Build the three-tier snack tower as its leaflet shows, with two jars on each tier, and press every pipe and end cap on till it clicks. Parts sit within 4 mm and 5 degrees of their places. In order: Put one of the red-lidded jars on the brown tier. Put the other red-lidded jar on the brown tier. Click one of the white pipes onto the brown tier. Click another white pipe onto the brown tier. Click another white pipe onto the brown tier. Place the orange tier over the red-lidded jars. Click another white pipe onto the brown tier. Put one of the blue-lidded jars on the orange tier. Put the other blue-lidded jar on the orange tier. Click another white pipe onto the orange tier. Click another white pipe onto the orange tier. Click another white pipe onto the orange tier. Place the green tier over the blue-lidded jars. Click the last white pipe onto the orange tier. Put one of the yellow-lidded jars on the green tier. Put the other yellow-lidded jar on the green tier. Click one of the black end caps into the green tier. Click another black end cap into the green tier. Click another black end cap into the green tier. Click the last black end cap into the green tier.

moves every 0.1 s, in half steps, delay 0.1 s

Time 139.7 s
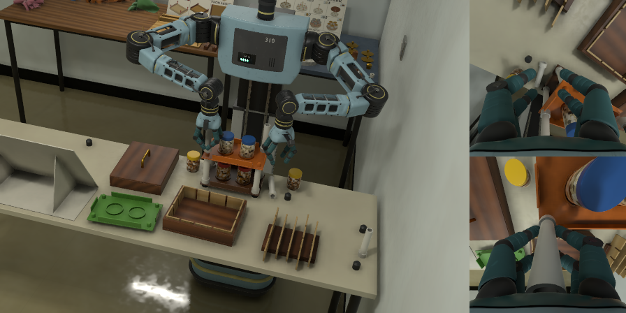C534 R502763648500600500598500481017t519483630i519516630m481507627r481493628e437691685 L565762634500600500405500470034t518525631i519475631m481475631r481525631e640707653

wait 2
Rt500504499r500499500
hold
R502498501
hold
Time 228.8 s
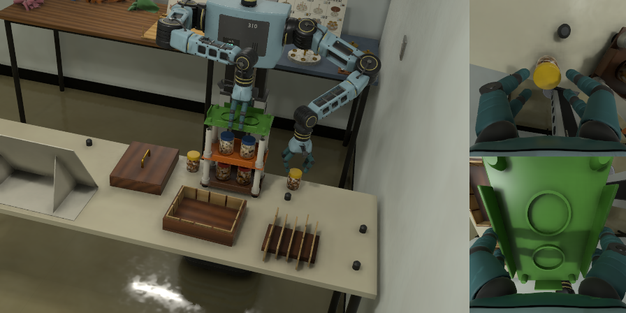C534 R530739660500600500521500598112t519423624i519579623m481579623r481422623e461680696 L588792661500600500400500492053t518535631i519465631m481465631r481535631e643703702

L498536503t500495500i500505500m500505500r500495500
L498522503
L498514503t500495500i500505500m500505500r500495500
L499508502t500495500i500505500m500505500r500495500
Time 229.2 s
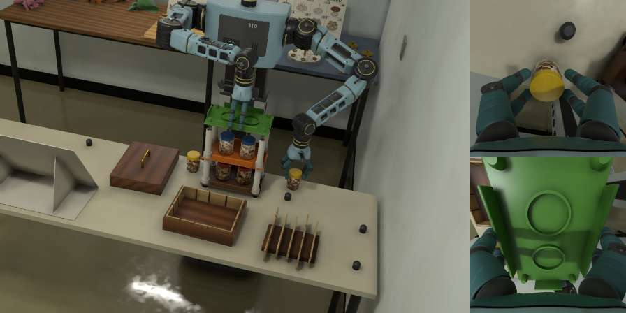C534 R530739660500600500521500598112t519423624i519579623m481579623r481422623e461680696 L588798661500600500400500492045t518530631i519469631m481469631r481531631e641705701

Lt500495500i500505500m500505500r500495500
Lt500495500i500505500m500505500r500495500
Lt501500500i500500499m500505500r500495500
Lt500496499i500506499m500506499r500494499
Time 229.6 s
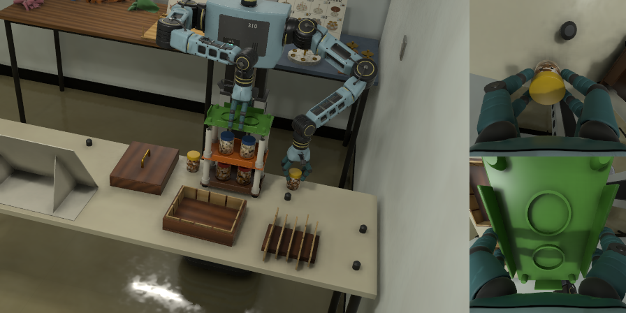C534 R530739660500600500521500598112t519423624i519579623m481579623r481422623e461680696 L588799661500600500400500492038t518526631i519472631m481473631r481527631e641705701

Lt500486496i500521494m500520494r500480494
Lt500481493i500529490m500527490r500473489
Lt500482494i500527490r500474490
L498490503
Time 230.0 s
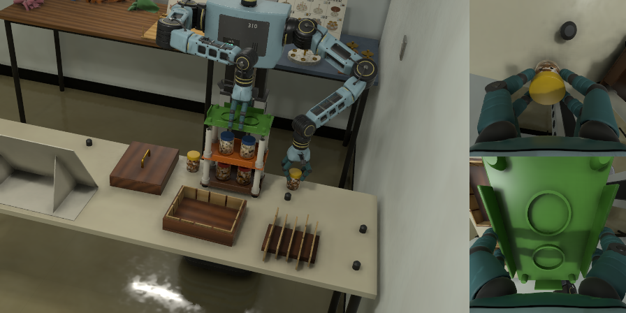C534 R530739660500600500521500598112t519423624i519579623m481579623r481422623e461680696 L588799661500600500400500492033t519524630i519474631m481475631r481524631e641705701

L498476503t500484495r500476491
L499452502
L500428503
L499406504500496500500
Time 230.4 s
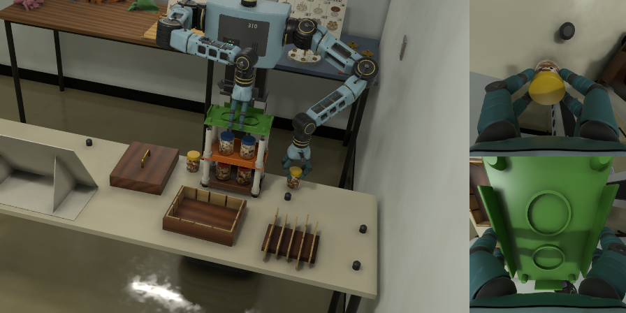C534 R530739660500600500521500598112t519423624i519579623m481579623r481422623e461680696 L588794661500600500400500492033t519524630i519474631m481475631r481524631e643703702

L498388503500490500500t499482494i500530488m500529488r500473489
L498382503500482500500t499480493i500533486m500532486r500469486
L499384502500474500500t499477491i500536483m500535483r500466483
L499400502501470498500
